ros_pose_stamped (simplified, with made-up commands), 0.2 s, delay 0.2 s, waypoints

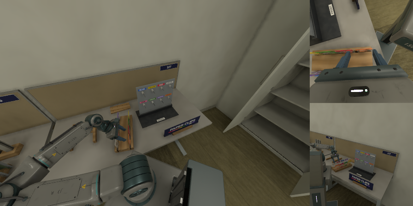R 281 -200 149, -45 -29 -84, -54 84 -1, 69. Base. Head -69 43. Camera -47 73 787, 26 -69 -68, -94 -35 0
pose: {position: {x: 0.2815, y: -0.2001, z: 0.1491}, orientation: {x: 0.267, y: -0.922, z: 0.082, w: 0.268}}
gripper: {position: 0.0691}
base: {forward: 0.0000, left: 0.0000, turn_left: 0.000}
head: {pan: -1.210, tilt: 0.747}

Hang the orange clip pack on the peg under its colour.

pose: {position: {x: 0.2810, y: -0.1878, z: 0.1415}, orientation: {x: 0.262, y: -0.918, z: 0.079, w: 0.286}}
base: {forward: 0.0002, left: 0.0000, turn_left: 0.000}
head: {pan: -1.207, tilt: 0.747}
